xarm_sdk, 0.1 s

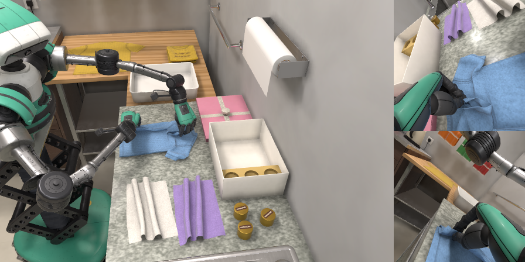R 408 26 32, 2 48 -88, 3 88 48, 0, tips 15 38 125, 21 52 126, 8 54 127, -13 47 122, -28 49 110. L 630 -44 34, -7 16 -98, -37 91 17, 0, tips 14 -48 123, 22 -54 127, 4 -45 124, -12 -47 122, -27 -49 109. Base. Camera 552 -1064 890, 11 76 -64, 99 -14 0
right.set_servo_cartesian([407.6, 25.5, 31.9, 151.6, 0.2, 177.8])
right.set_gripper_position(4)
right.move_thumb(14.9, 37.5, 125.4)
right.move_index(21.1, 52.3, 126.2)
right.move_middle(7.6, 53.8, 126.7)
right.move_ring(-12.7, 47.1, 121.5)
right.move_little(-28.0, 48.8, 109.5)
left.set_servo_cartesian([629.9, -43.7, 33.9, 170.1, -0.2, -157.8])
left.set_gripper_position(0)
left.move_thumb(13.9, -48.3, 122.8)
left.move_index(22.1, -53.9, 126.7)
left.move_middle(4.0, -44.9, 124.3)
left.move_ring(-12.4, -46.8, 121.9)
left.move_little(-27.5, -49.2, 109.5)
base.move(0.0, 0.0, 0.0)

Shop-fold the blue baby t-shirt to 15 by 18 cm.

right.set_servo_cartesian([407.1, 27.4, 31.4, 152.0, 0.2, 177.8])
right.set_gripper_position(0)
right.move_thumb(22.1, 85.2, 96.6)
right.move_index(18.4, 24.3, 112.0)
right.move_middle(4.9, 38.1, 118.1)
right.move_ring(-12.7, 47.1, 121.1)
right.move_little(-27.8, 49.2, 109.5)
left.set_servo_cartesian([630.3, -42.7, 32.5, 170.0, -0.2, -157.8])
left.move_thumb(21.8, -86.6, 96.4)
left.move_index(18.5, -25.0, 112.1)
left.move_middle(5.4, -34.4, 117.9)
left.move_ring(-12.4, -47.5, 121.8)
